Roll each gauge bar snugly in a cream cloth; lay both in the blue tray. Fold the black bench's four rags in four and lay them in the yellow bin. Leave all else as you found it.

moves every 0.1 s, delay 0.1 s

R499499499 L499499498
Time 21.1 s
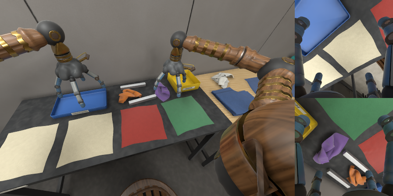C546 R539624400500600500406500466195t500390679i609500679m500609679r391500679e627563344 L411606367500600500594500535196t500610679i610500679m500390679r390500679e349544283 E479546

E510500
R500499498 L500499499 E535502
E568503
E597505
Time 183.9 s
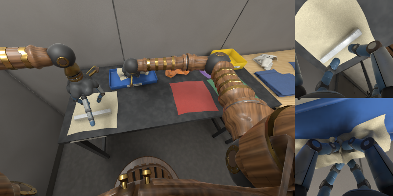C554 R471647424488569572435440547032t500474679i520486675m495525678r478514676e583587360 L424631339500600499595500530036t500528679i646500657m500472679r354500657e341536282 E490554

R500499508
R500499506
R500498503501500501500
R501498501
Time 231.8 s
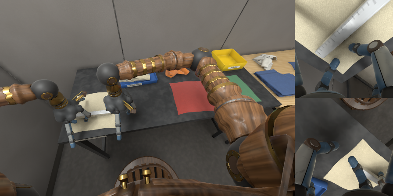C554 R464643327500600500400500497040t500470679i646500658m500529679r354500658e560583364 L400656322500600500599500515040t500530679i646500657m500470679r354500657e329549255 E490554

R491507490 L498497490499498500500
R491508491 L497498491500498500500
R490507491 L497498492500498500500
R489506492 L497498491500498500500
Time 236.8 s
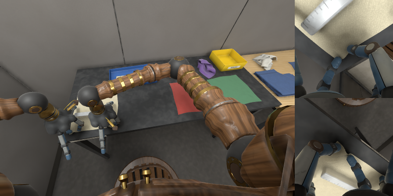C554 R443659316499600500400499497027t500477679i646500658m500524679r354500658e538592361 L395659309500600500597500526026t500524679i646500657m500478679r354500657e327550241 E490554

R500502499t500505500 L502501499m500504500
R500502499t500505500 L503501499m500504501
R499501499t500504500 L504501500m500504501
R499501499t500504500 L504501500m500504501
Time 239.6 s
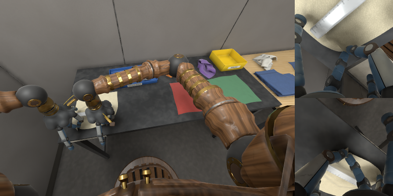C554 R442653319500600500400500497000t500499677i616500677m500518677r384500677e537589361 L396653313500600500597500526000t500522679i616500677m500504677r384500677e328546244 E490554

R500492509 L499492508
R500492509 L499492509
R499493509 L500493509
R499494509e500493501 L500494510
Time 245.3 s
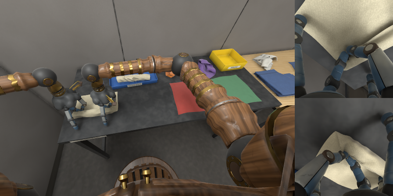C554 R439657347499600500400499497000t500502675i616500677m500520678r385500677e542588362 L390658340500600500597500526000t500522679i616500677m500503678r385500677e331551262 E490554

hold
R502501499
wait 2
R502501499t500504497 Lm500511494
R503501500t500496500i508500497m500492495r492500496 L499500499t500493496i508500496m500501498r492500496
Rt500481503i516500491m500502499r483500491 L498500499t500502498i520500488m500482502r480500489
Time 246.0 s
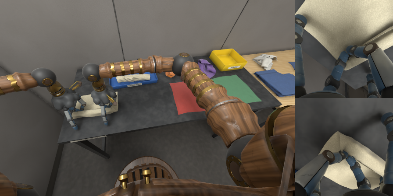C554 R439657347500600500400500497000t500501675i616500676m500520678r384500677e543588362 L390658340500600500597500526000t500522679i616500677m500503678r384500677e331551262 E490554

R504501500t500473504i522500487m500509501r473500483 L498499499t500507500i521500487m500470502r481500489
R504500500t500478503m500512503r478500485 L499499499t500510501i516500489m500469503r480500487
R504499500t500485501i513500491r486500489 L499499499t500507502i513500490m500472500r486500489
Ri509500492m500503501 L499499499i509500493m500488500r491500492
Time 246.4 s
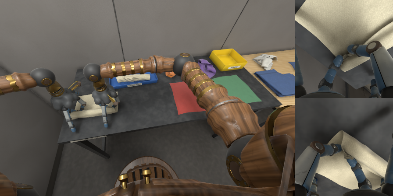C554 R440657348500600500400500497033t500476679i638500664m500528678r357500661e544589362 L389658340500600500597500526034t500529679i638500664m500476679r360500663e331551261 E490554

R503499499m500501500 L499499499i507500495m500497500
Rr498500498 L499499499t500499500r497500497
R502499500 Lm500503500r497500497
Lm500502500r497500497
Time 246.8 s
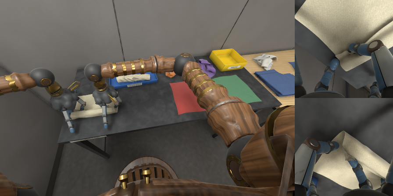C554 R441657348500600500400500497040t500470679i645500658m500530679r356500659e545589362 L388658340500600500597500526043t500530679i646500657m500469679r359500662e330551261 E490554

Lr497500497
Lr497500498
hold
L501498500r495500496
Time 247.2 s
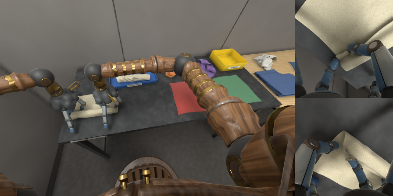C554 R441657348500600500400500497040t500470679i646500657m500530679r356500660e545589362 L388658340500600500597500526040t500530679i646500657m500470679r359500662e330551261 E490554

R501496500r497500497e499494501 L500496500r495500495
R501493501e499494501 L500493501r496500496
R501489502e499495501 L500490501r497500497
R502487503 L499488502r497500497
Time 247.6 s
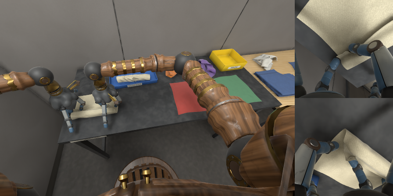C554 R441656348500600500400500497040t500470679i646500657m500530679r356500660e545587362 L387656340500600500597500526040t500530679i646500657m500470679r358500661e331550261 E490554

R503485505500498500500 L498486504500501500500
R504486507500496500500 L497486506500502500500
R505488510500494500500 L497487508500505500500r497500497
R506489511500493500500 L497488509500508500500r497500497
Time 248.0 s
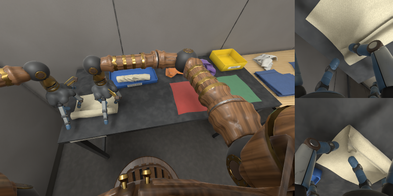C554 R442650352500600500400500492040t500470679i646500657m500530679r356500660e546584363 L386650343500600500597500524040t500530679i646500657m500470679r359500662e331547261 E490554

R507489511500493500500 L497489509500509500500r497500497
R507490512500493500500 L496490510500508501500r497500497
R507490512501493500500 L496490510500508501500r497500497
R507490512501493500500 L496489510500508500500
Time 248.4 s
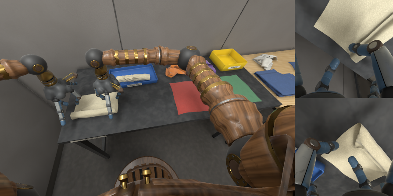C554 R445645357500600500402500481040t500470679i646500657m500530679r356500660e549581364 L384646347500600499599500510040t500530679i646500657m500470679r362500664e332545262 E490554

R507490512500492500500e502491501 L496489510500508500500
R506490511500492500500e502492501 L496490510501508500500
R506492509500494500500e502493501 L497491508501507500500r494500495
R505494508500495500500e503495501 L498493506500506500500
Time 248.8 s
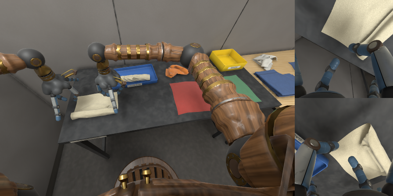C554 R447641363500600500405500469040t500470679i646500657m500530679r356500660e552577364 L381642352500600500600500497040t500530679i646500657m500470679r363500665e333544264 E490554

R504494506e500498500 L499494505500504501500
R503496503500498500500 L499496503500503501500r495500496
R502497501 L500497501r495500496
R502499500 Lr495500496
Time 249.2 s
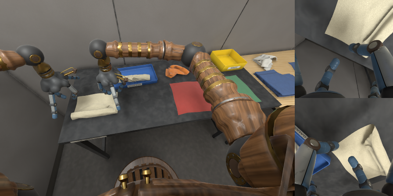C554 R448640365500600500406500465040t500470679i646500657m500530679r356500660e552577364 L380641354499600499600500492040t500530679i646500657m500470679r359500662e333543265 E490554

Lr496500496
hold
R501499498 L502499498r497500497
R500500495501501500500 L503500495500499500500
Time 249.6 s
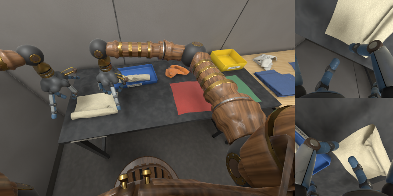C554 R448640365500600500406500465040t500470679i646500657m500530679r356500660e553577364 L381640354499600500600501492040t500530679i646500657m500470679r357500661e333543265 E490554

R499501491501502500500 L504500492500497500500
R498501486500503500500 L506501487500496500500r496500496
R497502482500504500500 L508502484500495500500
R496503480500504500500 L510502482500494500500r496500496
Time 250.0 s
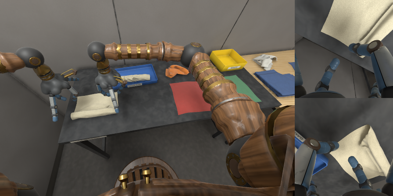C554 R447641360500600500405500469040t500470679i646500657m500530679r356500660e552578364 L382641350499600499600501496040t500530679i646500657m500470679r357500660e333543264 E490554

R496503479500505500500e490503499 L510502481500494500500r497500497
R495503478500505500500e490503499 L510502480500494500500
R495503477500505500500e490503499 L510503480500494500500
R496503478499505500500e492504499 L510503480500494500500r497500497
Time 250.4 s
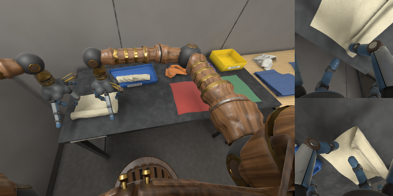C554 R444642350500600501403500477040t500470679i646500657m500530679r356500660e547579364 L387642341499600500600501507040t500530679i646500657m500470679r358500661e331541258 E490554

R496503478499504500500 L510503480500494500500
R496505478500504500500 L510503481500495500500
R496506478500504500500 L509505481500496500500r497500497
R497507480 L509507481
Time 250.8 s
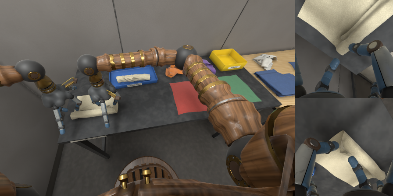C554 R442644341501600500401501484040t500470679i646500657m500530679r356500660e543581363 L390644333499600500599501515040t500530679i646500657m500470679r359500662e331541254 E490554

R497508480 L509508482r497500497
R496509480 L509509483r497500497
R497511481e492505498 L509510483r497500497
R498514486 L507514487r497500497
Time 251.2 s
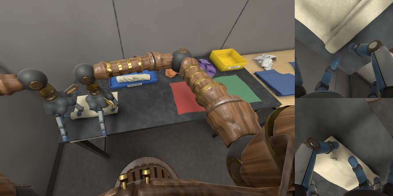C554 R440649333501600500401501484040t500470679i646500657m500530679r356500660e539583362 L394649325499600500599501516040t500530679i646500657m500470679r361500663e330543252 E490554

R499517491 L505517493r497500497
R499517496 L503516498
R500514500 L501513500
R501510501 L501510500
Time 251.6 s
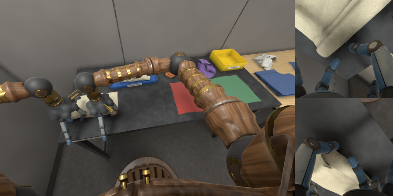C554 R439656330501600500401501484040t500470679i646500657m500530679r356500660e538588361 L395656324499600500599501515040t500530679i646500657m500470679r363500665e329548253 E490554

R502506500 L501506500r494500495
L501502499
R501500499
Lr495500496
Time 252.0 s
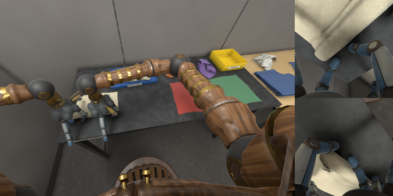C554 R439658331500600500401500484040t500470679i646500657m500530679r356500660e539589361 L395658324499600500599501515040t500530679i646500657m500470679r361500663e329549254 E490554

Lr495500496
L501499500r495500496
R501499501 L501499501r496500496
R501499502 L500499502
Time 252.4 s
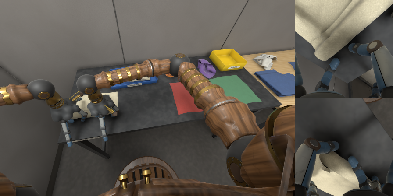C554 R439658331500600500401500484040t500470679i646500657m500530679r356500660e539589361 L395658324499600500599501515040t500530679i646500657m500470679r356500660e329549254 E490554

R500499503 L500499503
R500499504 L500498504
R500498505 L500498505
R500498506 L500498506
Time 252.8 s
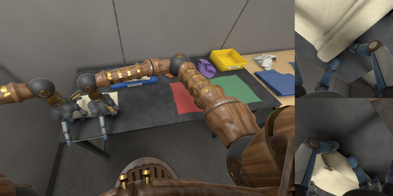C554 R439658333501600500401501484040t500470679i646500657m500530679r356500660e539589361 L394658326499600500599501516040t500530679i646500657m500470679r354500658e329549255 E490554

R500497505 L501497506
R500496505 L501496505500500500500
R500496505 L500496505
R500496505 L500496504
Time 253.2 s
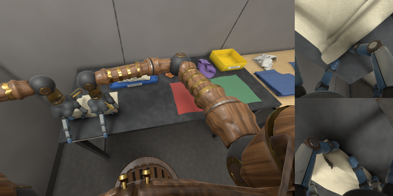C554 R439657335501600500401500484040t500470679i646500657m500530679r356500660e539588361 L394657329500600500599501516040t500530679i646500657m500470679r354500657e330549256 E490554

R500495504 L500495504
R501495504e500494501 L500495504
R501495504 L500495504t500500499e499503501
R500495504m499500500 L500494504
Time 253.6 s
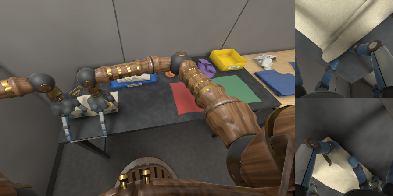C554 R438656338501600500401501484040t500470679i646500657m500530679r356500660e539587362 L394656331500600500599501516040t500530679i646500657m500470679r354500657e330548257 E490554

R500495503 L500494504
R500494503 L500494504
R501494503 L501494503
R501494502 L501494502
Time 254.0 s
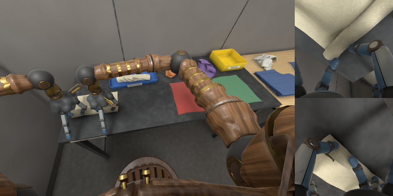C554 R438653340500600500401500484040t500470679i646500657m500530679r356500660e539585362 L393653333500600500599501516040t500530678i646500657m500470679r354500657e330547258 E490554

R501494502 L501494501
R501495501 L501495501
R501496500 L501496500
R501497500 L501497500
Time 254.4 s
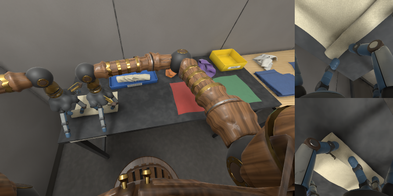C554 R438651340500600500401500484040t500470679i646500657m500530679r356500660e539584362 L393651334499600500599501516040t500530678i646500657m500470679r354500657e331546258 E490554

hold
hold
R501499499
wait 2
R500496502 L501496502
R500494505 L501493505
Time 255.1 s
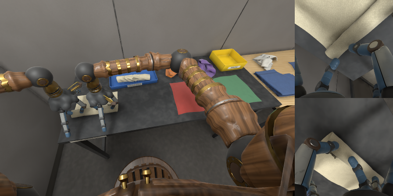C554 R438651341500600500401500484040t500470679i646500657m500530679r356500660e539584362 L393651334500600500599501516040t500530678i646500657m500470679r354500657e331546258 E490554

R500491509 L500491509
R500490512 L498490511
R501491515500498500500 L496491514500502500500
R503493517500495501500 L495493516500505500500
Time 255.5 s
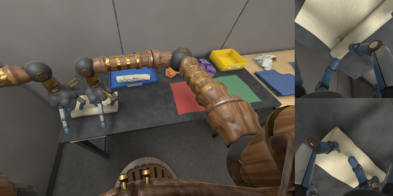C554 R437647346501600500401501484040t500470679i646500657m500530679r356500660e540582363 L392647338500600500599500515040t500530678i646500657m500470679r354500657e331545260 E490554

R505495519500493501500e506493502 L493495517500507500500
R506496519501493500500 L493496517500507500500
R506496518501493500500 L493496516501507500500
R505497518500493500500 L493496516501507500500
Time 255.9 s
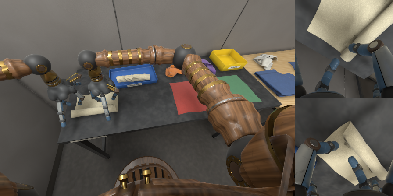C554 R439645355500600500404500472040t500470679i646500657m500530679r356500660e543579363 L389645347500600500600500503040t500530678i646500657m500470679r354500657e332545264 E490554

R505497519500493500500 L493497517500507501500
R506497518500494500500 L493497517500507501500
R506497516500495500500 L495497514500506500500
R504497513501496500500 L496497511501504500500
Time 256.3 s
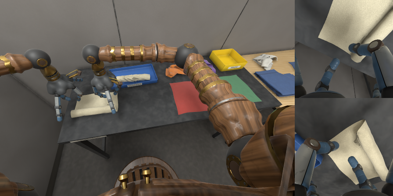C554 R441644363500600499407500463040t500470679i646500657m500530679r356500660e545578364 L385644354500600499600500493040t500530678i646500657m500470679r354500657e334546268 E490554

R503498509501497500500 L497498508501503500500
R502499505501497500500 L498498505
R502499502 L500498502500501501500
hold
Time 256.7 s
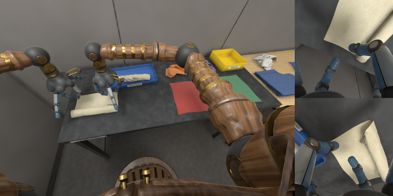C554 R442644366501600500409501459040t500470679i646500657m500530679r356500660e546578364 L384644357500600499599500490040t500530678i646500657m500470679r354500657e334546270 E490554

hold
hold
R500500500500499501500 L501501501501502500500
R499502502500497501500 L501502503500503500500
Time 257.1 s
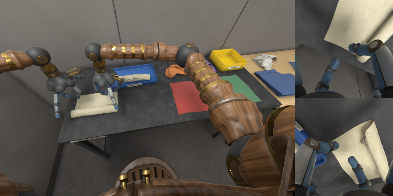C554 R442644366500600500409501459040t500470679i646500657m500530679r356500660e546578364 L384644357499600500599501489040t500530678i646500657m500470679r354500657e334546270 E490554

R499504505500495500500e495498500 L501504505500505500500
R499506506500494500500 L502505507500507500500
R498505507500493500500 L502506508500507500500
R497506507500492500500 L502506508500507500500
